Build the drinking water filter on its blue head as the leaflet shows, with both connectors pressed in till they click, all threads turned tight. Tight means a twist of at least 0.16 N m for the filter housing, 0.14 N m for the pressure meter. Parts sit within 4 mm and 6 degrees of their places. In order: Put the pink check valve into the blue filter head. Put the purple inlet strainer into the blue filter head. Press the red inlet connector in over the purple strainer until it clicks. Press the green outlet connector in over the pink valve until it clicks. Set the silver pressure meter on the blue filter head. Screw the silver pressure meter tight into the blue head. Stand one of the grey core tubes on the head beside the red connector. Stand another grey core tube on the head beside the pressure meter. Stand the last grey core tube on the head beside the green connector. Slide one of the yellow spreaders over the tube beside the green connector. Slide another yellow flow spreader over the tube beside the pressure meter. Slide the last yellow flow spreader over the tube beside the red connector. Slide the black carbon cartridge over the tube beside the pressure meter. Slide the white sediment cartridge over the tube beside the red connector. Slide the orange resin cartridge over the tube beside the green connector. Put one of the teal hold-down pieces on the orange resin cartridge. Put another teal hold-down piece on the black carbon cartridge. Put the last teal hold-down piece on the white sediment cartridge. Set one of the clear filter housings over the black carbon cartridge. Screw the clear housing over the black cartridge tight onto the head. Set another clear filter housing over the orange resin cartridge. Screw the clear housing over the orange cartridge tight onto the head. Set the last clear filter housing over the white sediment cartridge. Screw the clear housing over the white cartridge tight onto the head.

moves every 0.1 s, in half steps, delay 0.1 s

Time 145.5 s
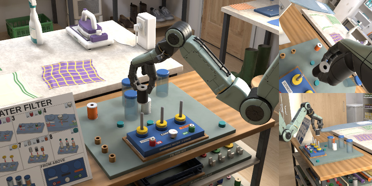C530 R509677567499600500421499561032t520531649i531582650m508582649r487552568e599670521

R571504494
R552508496
R534510498499502498500
R516508499
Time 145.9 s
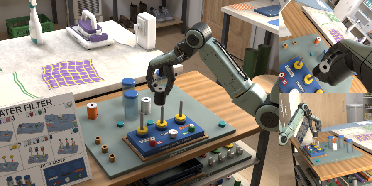C530 R521678566499600500421499562032t520531649i531582650m508582649r487552568e608673517

hold
R500500500
hold
R500500500
R502506499
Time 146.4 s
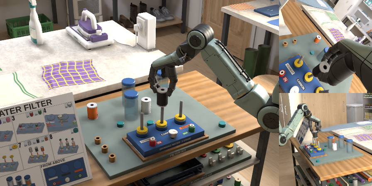C530 R522679566500600500421500562032t520531649i531582650m508582649r487552568e609673517

R502514499
R502520499501500502500
R502524499
R502530499
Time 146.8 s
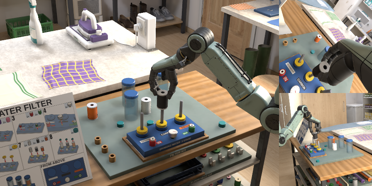C530 R522683566499600500421499562032t520531649i531582650m508582649r487552568e612673515

R500538500
R500544500
R500546500
R500542500
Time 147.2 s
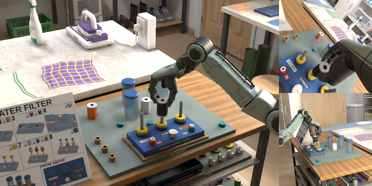C530 R522692566499600500421499562032t520531649i531582650m508582649r487552568e616674513

R500536500
R500526500
R500518500
R500510500
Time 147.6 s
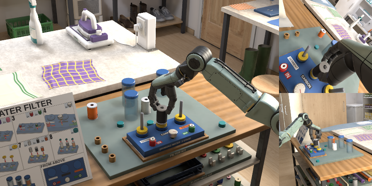C530 R522699566499600500421499562032t520531649i531582650m508582649r487552568e618674512

hold
hold
Rt500508498i500495499m500496499
Rt500501500i500499500m500499500
Rt500499500i500501500m500501500
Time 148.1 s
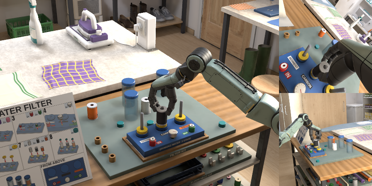C530 R522699566499600500421499562033t520530649i531582650m508582650r487552568e619674512

hold
Rt500499500i500501500m500501500
Ri500501500m500501500
Rt500496500i499505500m500505500
Rt500495500i500506500m500506500r500498505
Ri500504500m500504500r500497508
Rr500497508
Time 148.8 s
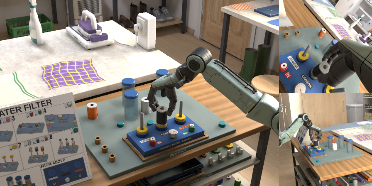C530 R522699566499600500421499562045t519525649i531589650m508588650r487551571e619674512

Rr500499506
Rr500499504
R500490500
R499468503
